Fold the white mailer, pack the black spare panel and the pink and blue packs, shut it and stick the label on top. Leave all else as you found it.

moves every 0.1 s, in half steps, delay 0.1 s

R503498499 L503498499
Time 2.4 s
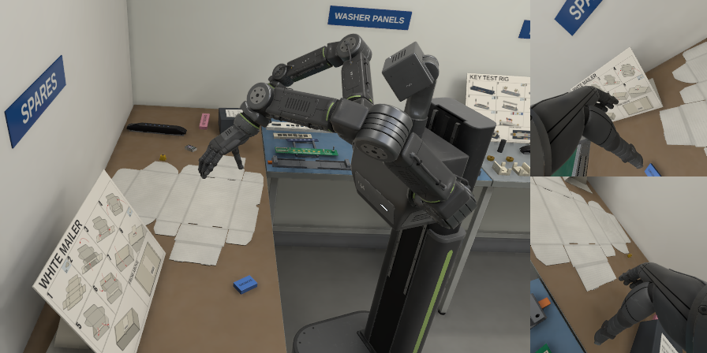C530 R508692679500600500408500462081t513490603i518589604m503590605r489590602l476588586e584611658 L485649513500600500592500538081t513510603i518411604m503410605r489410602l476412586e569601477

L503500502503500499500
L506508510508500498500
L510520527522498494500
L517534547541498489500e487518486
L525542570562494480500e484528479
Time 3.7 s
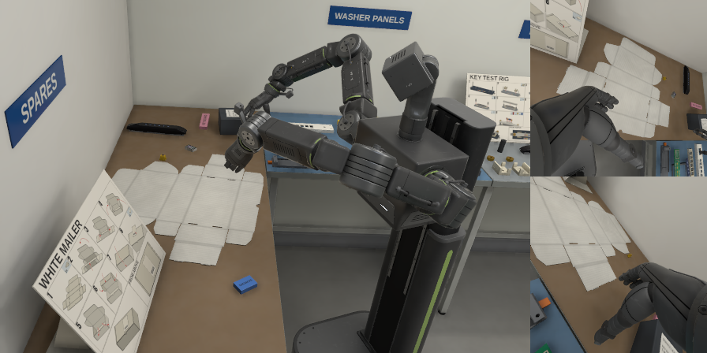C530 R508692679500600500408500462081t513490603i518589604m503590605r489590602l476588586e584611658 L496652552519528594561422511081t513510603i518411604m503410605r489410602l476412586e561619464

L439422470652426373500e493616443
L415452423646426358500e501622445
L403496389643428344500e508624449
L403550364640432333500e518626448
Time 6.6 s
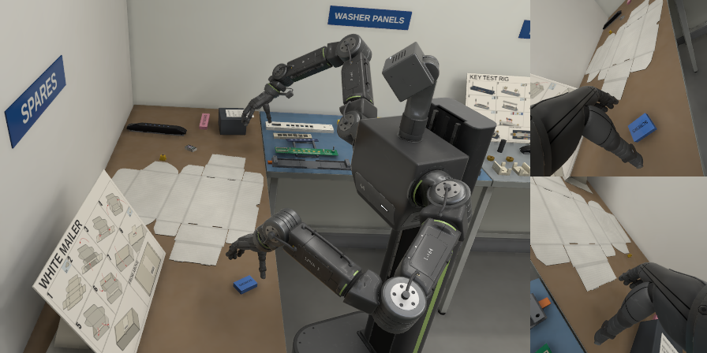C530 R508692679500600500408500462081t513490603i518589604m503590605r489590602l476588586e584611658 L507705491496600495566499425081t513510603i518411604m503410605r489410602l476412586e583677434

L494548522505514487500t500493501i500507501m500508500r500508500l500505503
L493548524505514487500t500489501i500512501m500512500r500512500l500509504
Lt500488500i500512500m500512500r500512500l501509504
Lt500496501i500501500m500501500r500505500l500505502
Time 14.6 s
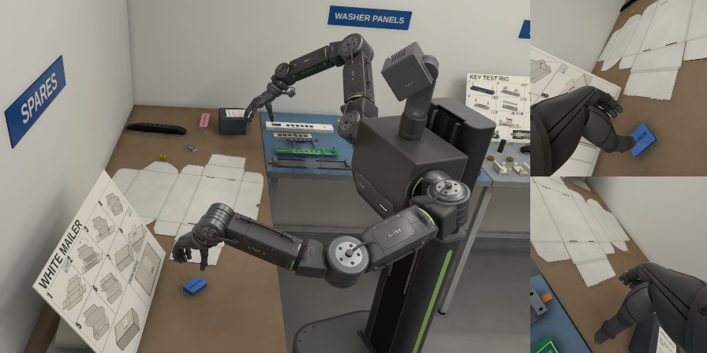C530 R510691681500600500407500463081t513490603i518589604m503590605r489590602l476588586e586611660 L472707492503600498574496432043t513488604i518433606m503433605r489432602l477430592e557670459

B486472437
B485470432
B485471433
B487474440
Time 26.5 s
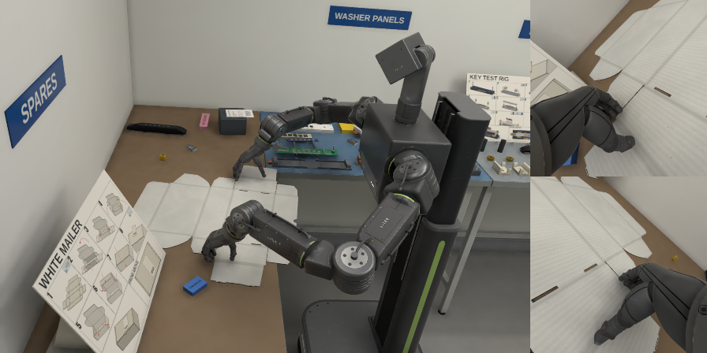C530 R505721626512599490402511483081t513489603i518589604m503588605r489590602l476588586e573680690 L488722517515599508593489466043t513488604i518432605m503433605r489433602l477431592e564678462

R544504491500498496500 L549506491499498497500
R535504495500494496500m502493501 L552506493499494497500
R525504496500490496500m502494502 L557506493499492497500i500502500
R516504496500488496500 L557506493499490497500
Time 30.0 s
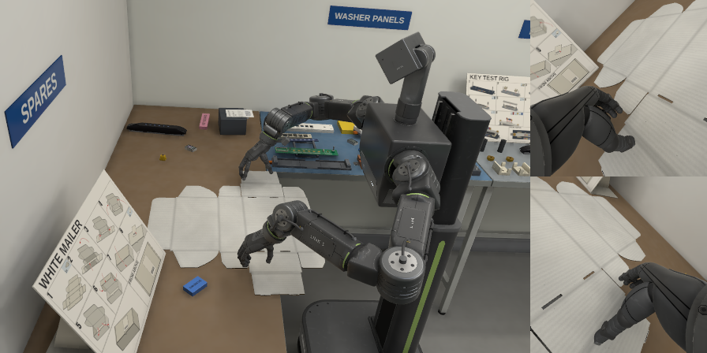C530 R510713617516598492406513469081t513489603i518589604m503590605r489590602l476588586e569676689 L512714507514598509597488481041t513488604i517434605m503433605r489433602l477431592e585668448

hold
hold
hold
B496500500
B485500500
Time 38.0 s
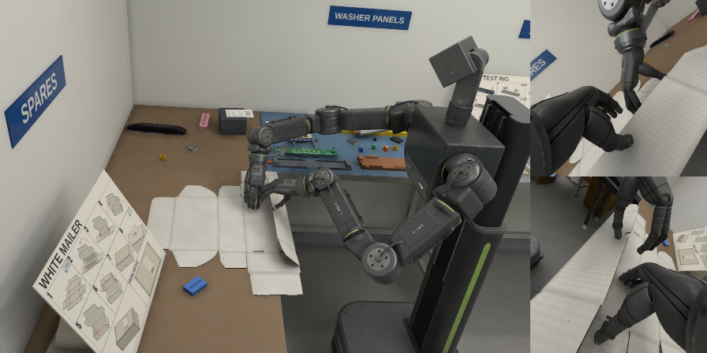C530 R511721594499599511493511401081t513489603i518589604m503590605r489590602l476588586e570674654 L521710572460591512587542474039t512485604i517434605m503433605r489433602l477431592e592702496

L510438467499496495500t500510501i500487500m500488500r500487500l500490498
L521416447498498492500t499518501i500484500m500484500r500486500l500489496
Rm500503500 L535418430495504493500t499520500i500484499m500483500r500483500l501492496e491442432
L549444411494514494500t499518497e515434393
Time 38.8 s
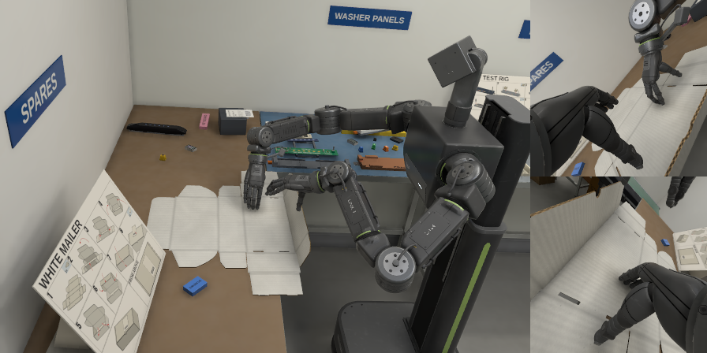C530 R511721594500599512493512401081t513489603i518589604m503590605r489590602l476588586e570673654 L531696552465593510587536465081t512511603i517411604m503410605r489410603l478418589e596690475

R532474452502532501500m500499500e498484511 L578512381491530495500e630432386
R548486437499544502500m500497500 L564526394491526495500
R553492431497548501500 L541546413491522495500
R552496430496548500500m500498500 L507568444495516497500
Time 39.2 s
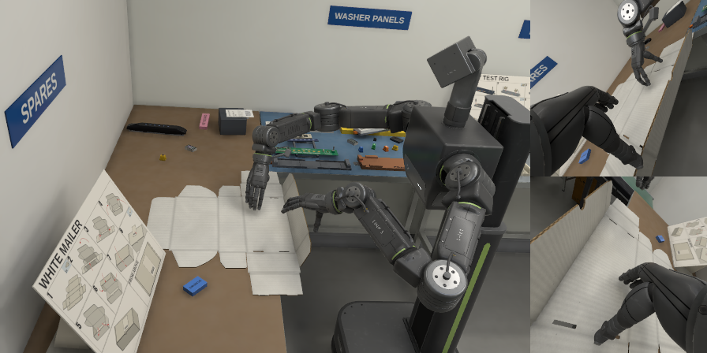C530 R514718589502599513482513403081t513489603i518589604m504592606r489590602l476588586e570671655 L542698534469594511581533451081t512511603i517411604m503410605r489410603l476413586e616680454

R550498429496548500500 L483580474
R547508435496544500500 L479562492
R541516445497538501500 L488534500
R530530464497526501500 L497510501
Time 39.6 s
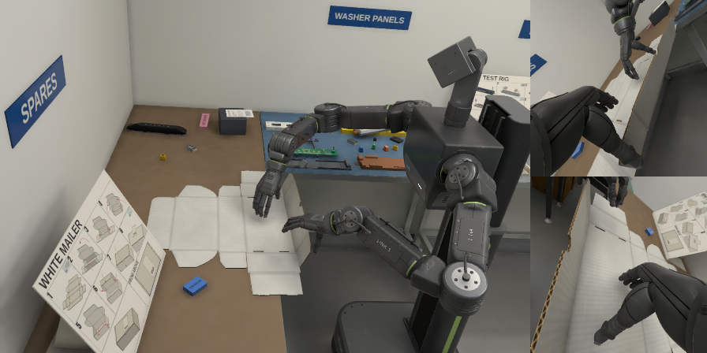C530 R522717577505599511456512411081t513489603i518589604m504590606r489590602l476588586e570671655 L543708525471595511577530443081t512511603i517411604m503410605r489410603l476412586e623679452

R517538482
R506532497
hold
hold
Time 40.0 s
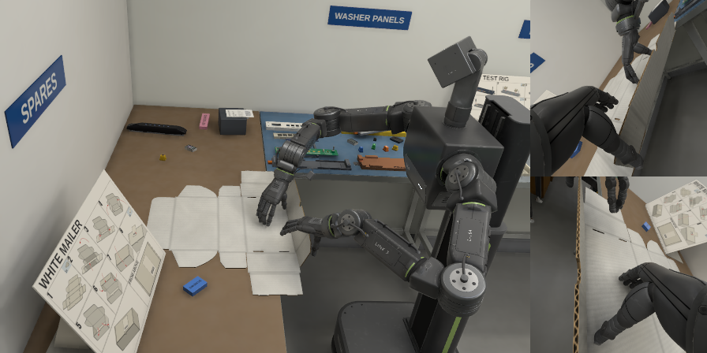C530 R526721570505600508443509418081t513489603i518589604m503589605r489590602l476588586e570674653 L542711525471595511577530443081t512511603i517411604m503410605r489410603l476412586e623679452

R501516503m500501501
hold
hold
hold
hold
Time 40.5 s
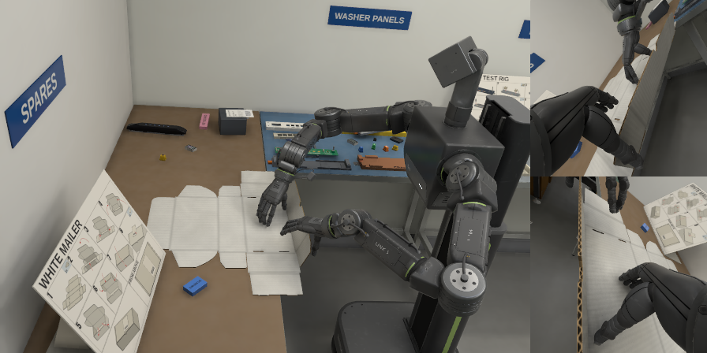C530 R526722570504600507443508418081t513489603i518589604m503588604r489590602l476588586e571675653 L542711525471595511577530443081t512511603i517411604m503410605r489410603l476412586e623680452

Rm500503502
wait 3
Rm500504501
hold
hold
Rm500505501
hold
Rm500505500
L488496497502498501500
Rm500506500 L465488489503492502500
L441478487508486502500
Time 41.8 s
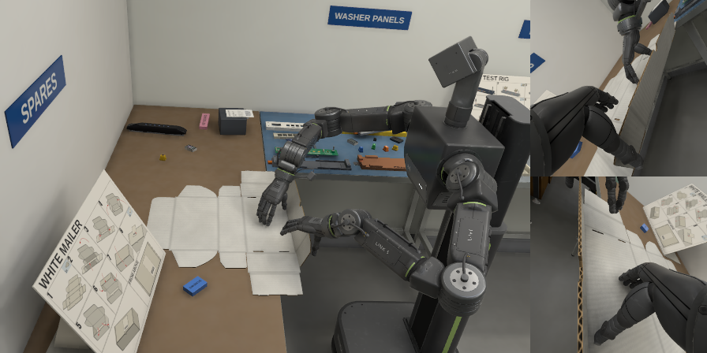C530 R526721570503600506443507418081t513489603i518589604m503589606r489590602l476588586e571675653 L542711525471595511577530443081t512511603i517411604m503410605r489410603l476412586e622680452

Rm500506500 L427472490513482501500
L425472505519478499500t500499500
L429472524522474499500
L440478544523472497500
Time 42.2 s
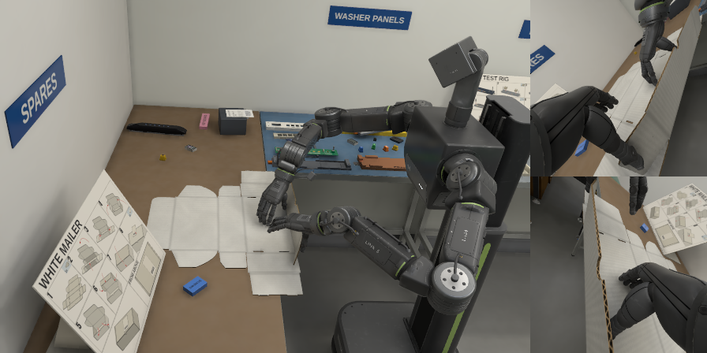C530 R526721570503600506443507418081t513489603i518589604m504589605r489590602l476588586e571675653 L533708524470594514581533451081t513512603i517411604m503410605r489410603l476412586e617682455

Rm500507500 L455484562524470495500t500497501
L476494574524472495500
L500502576523476497500t501497501
Rm500508500 L523512569519482499500
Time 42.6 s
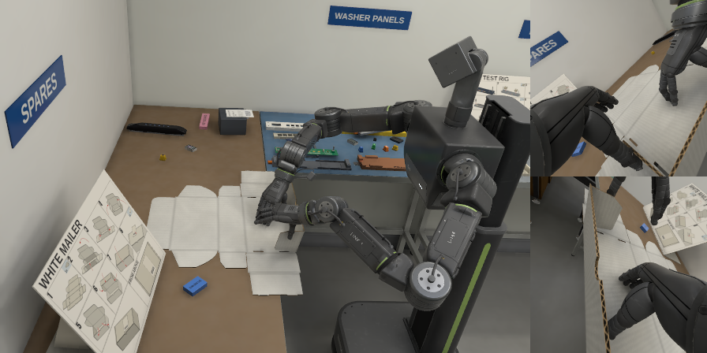C530 R526721570503600506443507418081t513489603i518589604m504589605r489590602l476588586e571675653 L523704533469593522589536471081t511512602i517411604m503410605r489410603l476412586e608690464

L540518555516490500500t503496501
Rm499508499 L541518537511496502500t504497501
L530512520
Lt503500500
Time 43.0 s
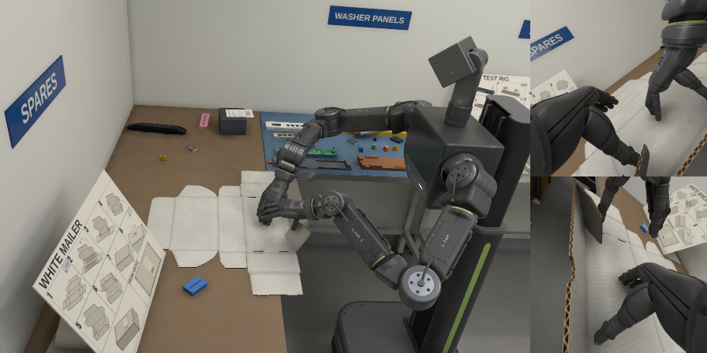C530 R526721570504600506443507418081t513489603i518589604m504589605r489590602l476588586e571675654 L527706542468590528591538481081t511508603i517411604m503410605r489410603l476412586e609698470

hold
L500502500501500498500
hold
Rm499508500 Lt502500500
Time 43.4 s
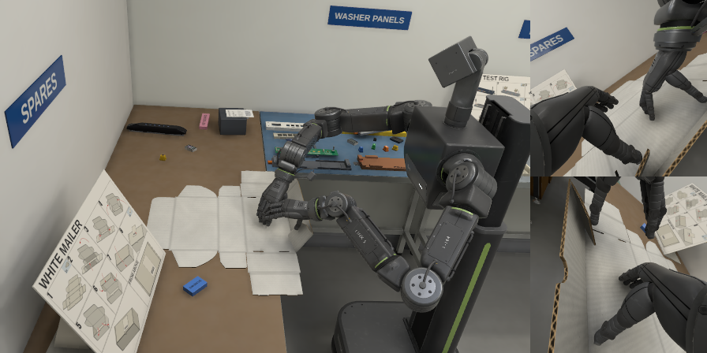C530 R526722570504600506443507418081t513489603i518589604m503589605r489590602l476588586e571675654 L529707544467590530590539482081t513507604i517411604m503410605r489410603l476412586e610699470

hold
hold
Lt501500500
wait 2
Lt500500499
hold
Lt500499500
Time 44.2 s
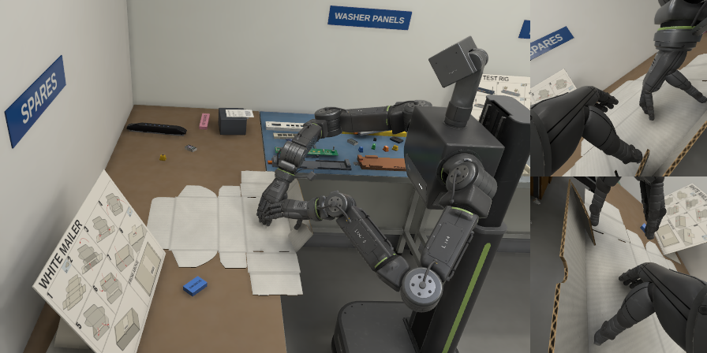C530 R526721570504600506443507418081t513489603i518589604m503589605r489590602l476588586e571675654 L529707544468590530591538482081t514506604i517411604m503410605r489410603l476412586e610699470

Rm499509499
Lt500500501
hold
hold
hold
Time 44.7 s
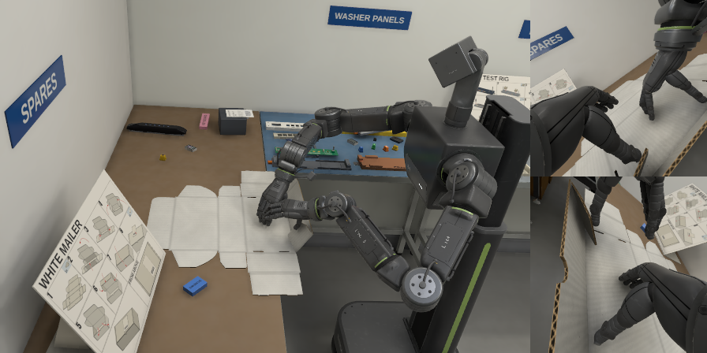C530 R526721570504600506443507418081t513489603i518589604m503589605r489590602l476588586e571675654 L529707544468590530591538482081t514505604i517411604m503410605r489410603l476412586e610699470

hold
Lt500501499
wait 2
L482502462495506488500t499492502i500506501m500503500r500504500l500502501
L467502428491514479500t499491502i500511501m500509500r500509500l501507503
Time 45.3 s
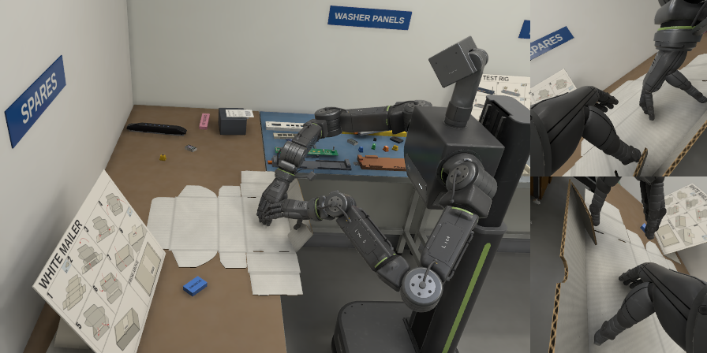C530 R526721570504600506443507418081t513489603i518589604m503590605r489590602l476588586e571675654 L529707544468590530591538482081t513505603i517411604m503410605r489410603l476413586e610699470

L453500401486522480500t499492501i500513501m500512500r500511499l501508504
L452500399486530488500t500498500i500505500m500511500r500510499
L455500410486536501500t500499499i500504500m500505500r500504500l500505502
R501514503505500496500 L460502421487538511500t500502500i501500500m500499500r500503500l500503501
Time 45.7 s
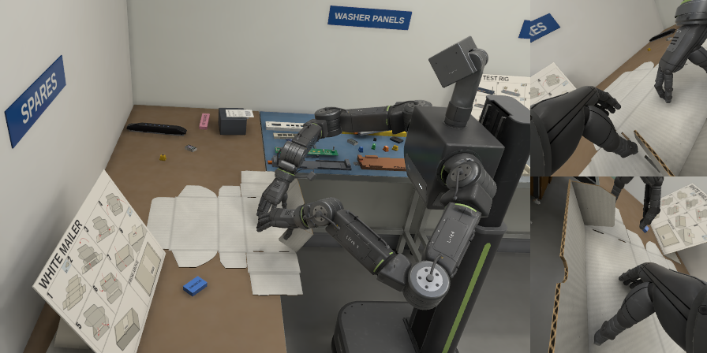C530 R526721570504600506443507418081t513489603i518589604m503589605r489590602l476588586e571675654 L523708529481595526591527467061t512496605i517424606m503423605r489423602l477420590e608689464

R498508503494500503500 L464504431487538518500t500493500i500505500m500501500r500502500l500502501
R497502505482500511500 L463506435490538522500t500499500i500501500m500502500
R499500506472500516500 L457510438493538524500t500493500i500503500
R499494509467500520500m500500501 L450512443500536528500t500503500i500499500
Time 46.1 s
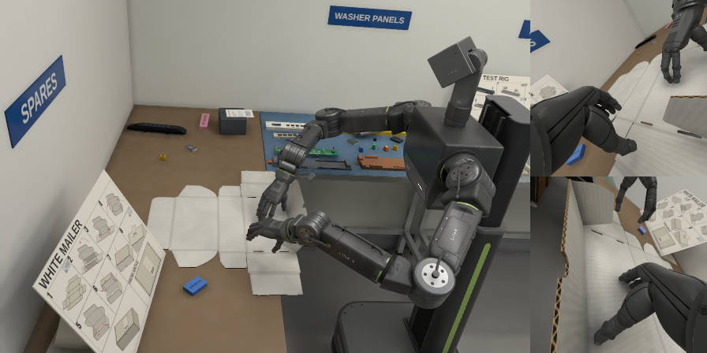C530 R526722570501600502443502418081t513489603i518589604m503596605r489590602l476588586e572676656 L517709519479595524580531449055t512493605i517427606m503424605r489424602l477423591e609683460

R506496510465500524500m501494501e537524549 L439518453510530531500
R506500510465500524500m501492501 L428526461519526532500
R507504508474498517500 L419532468524522530500i500499500
R504506505 L420534475525520528500
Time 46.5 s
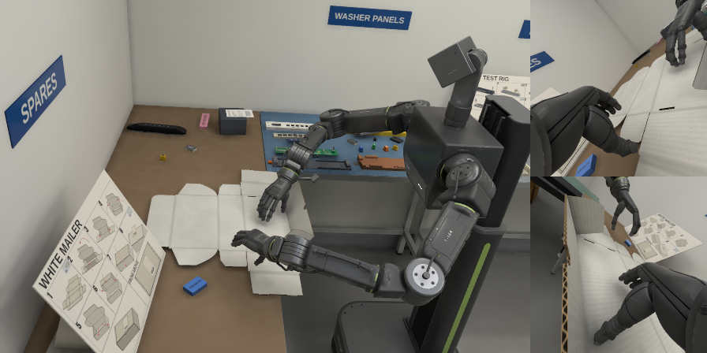C530 R526721571486597481444477420081t513489603i518589604m503591605r489590602l476588586e578680663 L504712510468588535561547437058t512496605i518426606m503425605r489425602l477423591e605687465

L445526487520512521500
L474514497511506513500
L495504501
hold
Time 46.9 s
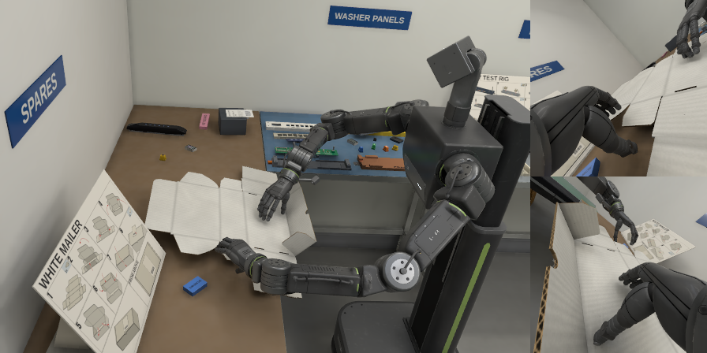C530 R526722571484596477445472421081t513489603i518589604m503590605r489590602l476588586e580682666 L495716507462580547551560439058t512496605i518426606m503425605r489425602l477423591e595692477

Rt500501500
hold
hold
hold
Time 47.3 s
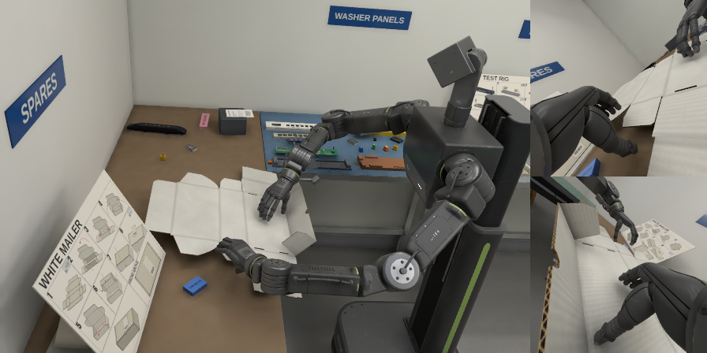C530 R526722571484596477445472421081t513489603i518589604m503590605r489590602l476588586e580682666 L495716508462580547550561438058t512496605i518426606m503425605r489425602l477423591e595692477

L505498503
hold
Rt500502501 L503498502
hold
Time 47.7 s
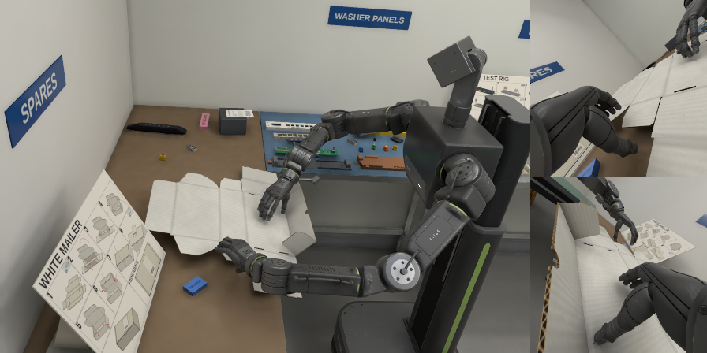C530 R526722571484596477445473421081t513489603i518589604m503590605r489590602l476588586e580682666 L495716508462580547550560438058t512496605i518426606m503425605r489425602l477423591e595692477

hold
Rt500502500
hold
L497502512
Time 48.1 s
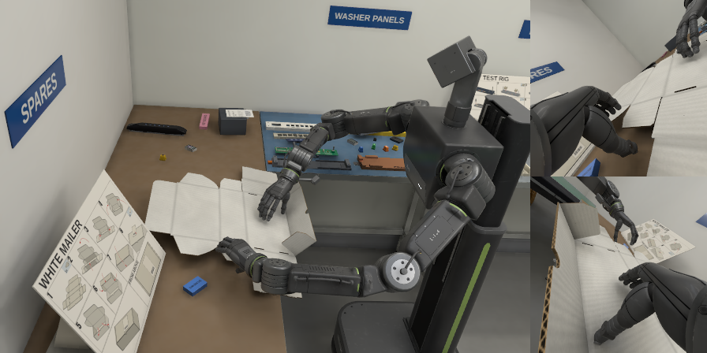C530 R526722571484596477445473421081t513489603i518589604m503590605r489590602l476588586e580682666 L495715508462580547550560438058t512496605i518426606m503425605r489425602l477423591e595692477

L490508529
Rt500503501 L483510546
Rt500503501 L480508555
R500502500506500497500t500504501 L484502548
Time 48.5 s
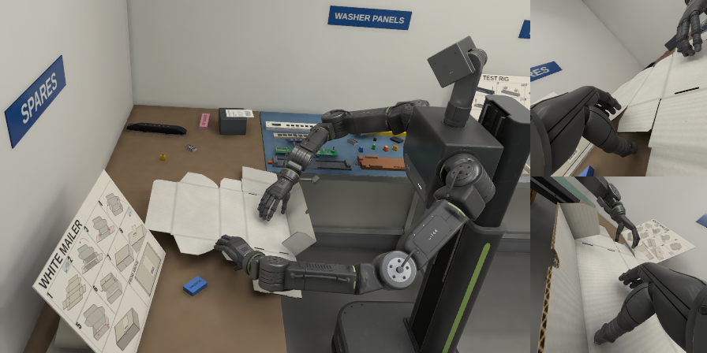C530 R526722571484596477445473421081t513490603i518589604m503590605r489590602l476588586e580682666 L493717512462580547551560438058t512496605i518426606m503425605r489425602l477423591e594692479

R499502497519500488500t500505501 L491496532
R501502494530500480500 L497494517
R502500492536500477500 Lt502498500
R502500492537500475500t500502500 L501494505
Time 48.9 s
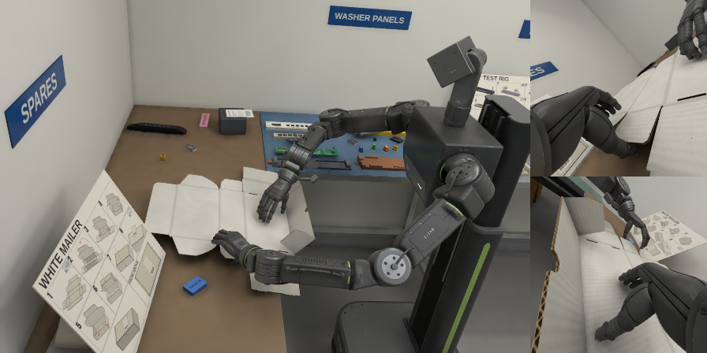C530 R526722571492599488444486419081t513493604i518589604m503590605r489590602l476588586e577680663 L491717518462580547550560438060t511497605i518426606m503425605r489425602l477423591e592693482

R501504494535500476500t500501500 L502494504
R502506497527500481500t500497500 L503482511t502498500
R503508499519500488500t500496500 L500462523e496484491
L498448540
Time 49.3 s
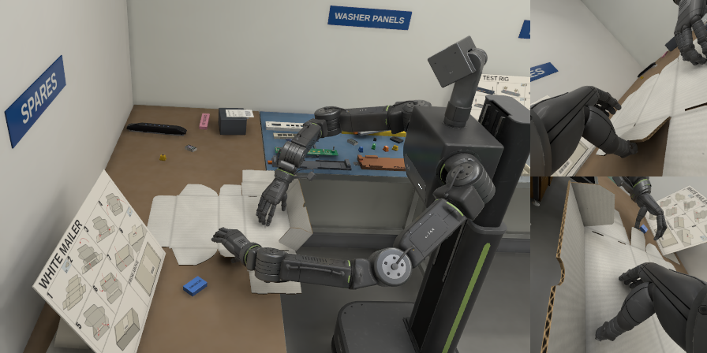C530 R526722570503600504443505418081t513493604i518589604m503591604r489590602l476588586e571675655 L492716518462580547550561438058t512496605i518426606m503425605r489425602l477423591e592693482

Rt500498500 L495446557
Rm501498502 L493460568
L493478577
Rm501497502 L492500578
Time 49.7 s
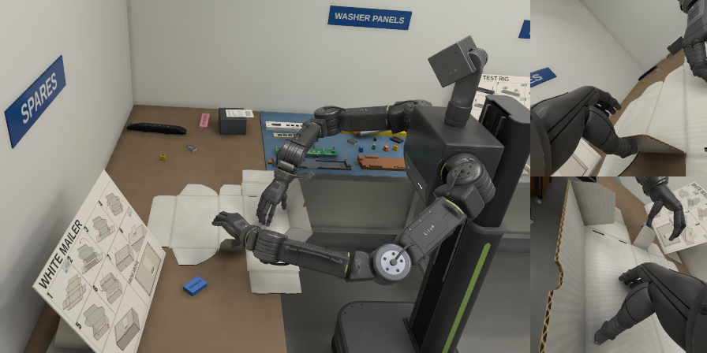C530 R526722570504600507443508418081t513490603i518589604m503591604r489590602l476588586e570674653 L491707528462580547550560438058t512496604i518426606m503425605r489425602l477423591e591690481

L493520577
Rm502497502 L493536565t502499500
L496548551
Rm502496503 L497542533
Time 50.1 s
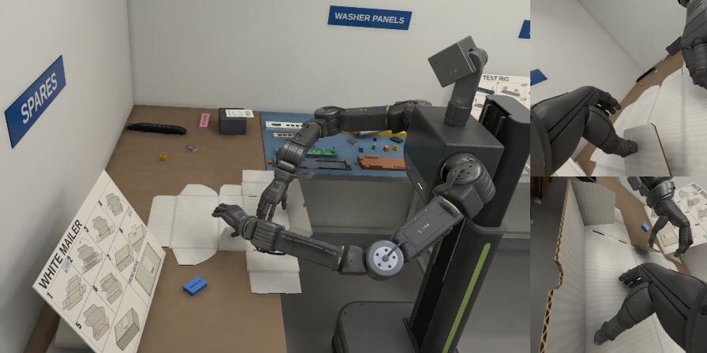C530 R526722570504600507443508418081t513489603i518589604m503591604r489590602l476588586e570674653 L490710539462580547551560438058t513495605i518426606m503425605r489425602l477423591e588692486

L499528518t501500500
hold
R503516502
Lt500501500
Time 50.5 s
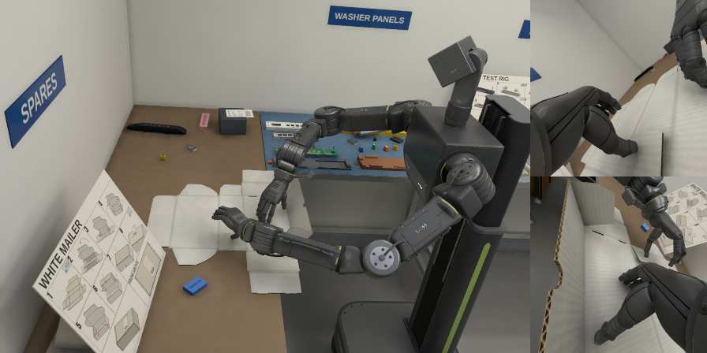C530 R526721570504600507443508418081t513489603i518589604m503591605r489590602l476588586e570674653 L489715543462580547550560438057t514495604i518426606m503425605r489425602l477423591e588694490

Rm502496502
Rm502495502
hold
L501500498t499501500
L499500497
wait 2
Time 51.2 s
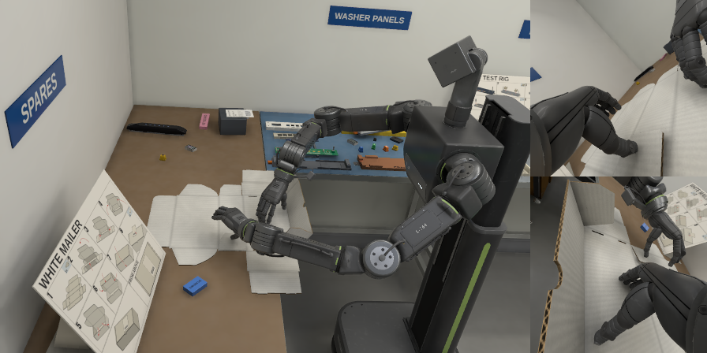C530 R526721570504600507443508418081t513489603i518589604m503590605r489590602l476588586e570674653 L489715543462580547550560438058t513495604i518426606m503425605r489425602l477423591e588694490

hold
R504488505505500496500m501495502 L499470502489500491500t499505500i500497500m500498500r500497500l500498499
R503460511502504497500m501494502 L498440503477500480500t499511500i500491500m500492500r500492500l500493497
R495436532496514502500 L498414503468498472500t499517497i500488499m500487500r500488500
R490424554489524512500m500500499 L504408505466498471500t500514497i500490499m500488500l499490495e455396481
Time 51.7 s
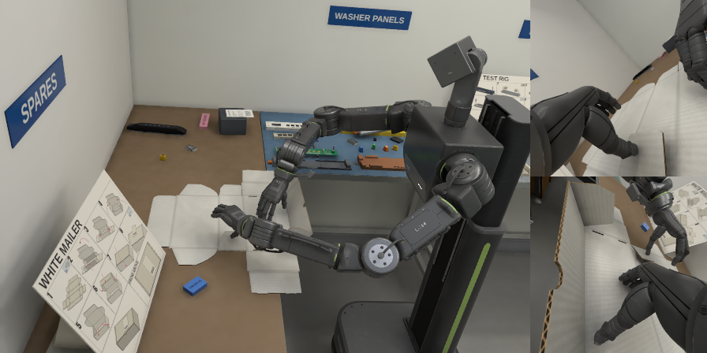C530 R526721571505600507443509418081t513489603i518589604m504589606r489590602l476588586e570673654 L489713543464582545552558437062t512498605i518424606m503424605r489423602l477423591e586690489

R488426574486532517500m499504498 L514414508464496470500t501505499i500494499r500495500
R484432581482536520500 L528430516464496470500r500496500
R483434582482538520500 L554458526467494469500
R483438582481536521500m500501500e546482573 L581486535469492470500
